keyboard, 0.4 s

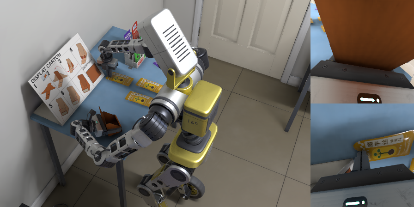R -239 1589 1597, 6 100 -2, 92 -6 -38, 2. L -177 1559 1216, 88 27 39, 40 0 -91, 83. Base. Camera 2363, 1 76 66, 100 -2 0

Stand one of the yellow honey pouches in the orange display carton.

R> d9 r41 s4 x2 L> x5
